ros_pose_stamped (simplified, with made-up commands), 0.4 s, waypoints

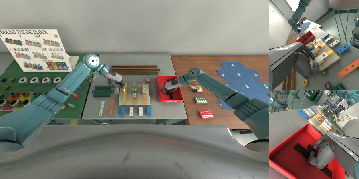R 415 -245 3, 0 0 -100, -1 100 0, 6, tips 18 32 106, 18 61 109, 6 44 65. L 402 110 95, -15 0 -99, 0 100 0, 6, tips 18 -31 107, 18 -61 108, 7 -44 65. Base. Head 0 62. Camera 111 0 610, 47 0 -88, 0 -100 0
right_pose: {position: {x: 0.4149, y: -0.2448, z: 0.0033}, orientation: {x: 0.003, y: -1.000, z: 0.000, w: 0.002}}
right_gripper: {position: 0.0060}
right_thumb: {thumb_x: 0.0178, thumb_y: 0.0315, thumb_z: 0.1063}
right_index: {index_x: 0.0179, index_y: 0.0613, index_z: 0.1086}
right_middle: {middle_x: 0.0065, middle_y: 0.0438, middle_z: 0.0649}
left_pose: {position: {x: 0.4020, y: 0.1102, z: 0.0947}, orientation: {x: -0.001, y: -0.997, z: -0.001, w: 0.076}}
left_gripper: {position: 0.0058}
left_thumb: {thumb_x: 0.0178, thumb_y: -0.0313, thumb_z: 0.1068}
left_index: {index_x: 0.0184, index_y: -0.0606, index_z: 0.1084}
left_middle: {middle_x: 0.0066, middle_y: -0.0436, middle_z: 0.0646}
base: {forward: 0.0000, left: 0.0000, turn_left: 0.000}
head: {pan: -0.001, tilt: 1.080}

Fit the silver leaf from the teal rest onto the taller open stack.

right_pose: {position: {x: 0.4150, y: -0.2444, z: 0.0040}, orientation: {x: 0.003, y: -1.000, z: 0.000, w: 0.001}}
right_gripper: {position: 0.0120}
right_thumb: {thumb_x: 0.0178, thumb_y: 0.0281, thumb_z: 0.1068}
right_index: {index_x: 0.0174, index_y: 0.0664, index_z: 0.1085}
right_middle: {middle_x: 0.0064, middle_y: 0.0439, middle_z: 0.0648}
left_pose: {position: {x: 0.3981, y: -0.0093, z: 0.0946}, orientation: {x: 0.004, y: -0.998, z: -0.001, w: 0.069}}
left_gripper: {position: 0.0000}
left_thumb: {thumb_x: 0.0177, thumb_y: -0.0341, thumb_z: 0.1048}
left_index: {index_x: 0.0181, index_y: -0.0565, index_z: 0.1061}
left_middle: {middle_x: 0.0066, middle_y: -0.0436, middle_z: 0.0645}
base: {forward: -0.0005, left: -0.0001, turn_left: 0.000}
